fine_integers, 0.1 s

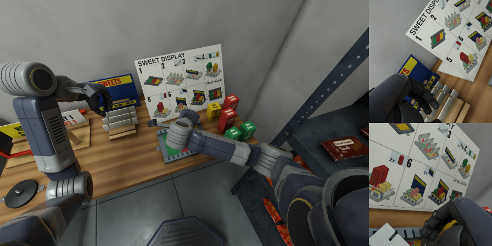R 519 -80 76, 27 -6 -96, 87 -40 27, 1, tips 15 38 124, 24 54 125, 6 55 125, -10 40 66, -21 39 59. L 515 203 221, 0 0 -100, -94 34 0, 14, tips 15 -32 124, 24 -61 126, 6 -61 126, -10 -40 67, -21 -39 60. Base. Camera 108 -12 615, 61 -10 -78, -16 -99 0
51935,-8023,7554,24585,15850,2933,146,1550,3798,12406,2404,5417,12549,631,5470,12502,-991,4026,6611,-2150,3899,5938,51496,20283,22081,-18070,25665,-32,1380,1541,-3244,12446,2388,-6118,12557,599,-6130,12554,-969,-3974,6653,-2143,-3910,5992,0,0,0

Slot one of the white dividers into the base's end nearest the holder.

51857,-8042,7411,24740,15784,2867,318,1493,3350,12405,2399,5854,12547,631,5960,12505,-957,4017,6593,-2120,3914,5927,51498,20272,22070,-18070,25666,-27,1366,1528,-3249,12448,2388,-6068,12483,600,-6126,12557,-975,-3980,6647,-2106,-3925,6012,1,9,1
